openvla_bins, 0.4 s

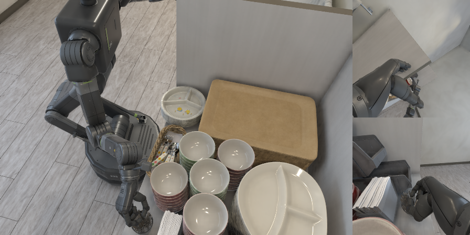R -109 332 862, 49 79 36, -59 61 -53, 0, tips 18 36 107, 19 55 108, 7 43 71, -10 40 63, -22 39 57. L -15 -463 1055, -49 64 -59, -87 -36 33, 96, tips 15 12 123, 21 -106 124, 4 -106 125, -13 -107 122, -28 -104 102. Camera 983, 0 -62 -78

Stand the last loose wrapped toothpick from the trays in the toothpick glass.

128 128 128 128 128 128 47 127 120 127 127 139 128 128 128 130 128 128 130 128 128 129 128 128 128 128 128 128 255 128 128 128 128 128 128 128 128 128 128 128 128 128 128 128
